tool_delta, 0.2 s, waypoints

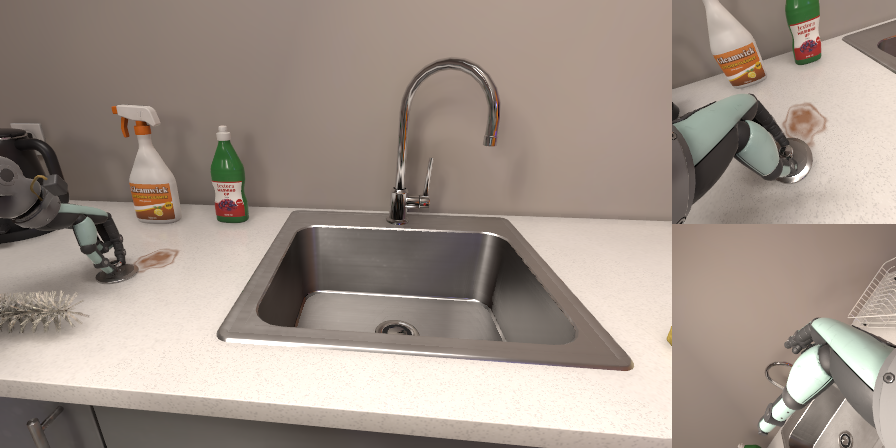R 286 -131 229, -63 3 78, 78 1 63, 96, tips 15 -12 123, 21 106 124, 4 106 125, -13 107 122. L -392 309 577, 31 95 0, 2 -1 -100, 10, tips 16 -28 124, 16 -62 126, 6 -44 75, -10 -40 66. Camera 1243, 0 38 93, 100 0 0

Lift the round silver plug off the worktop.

R500500500 L500500500500500500490t499496500i500504500m500500500r500500501
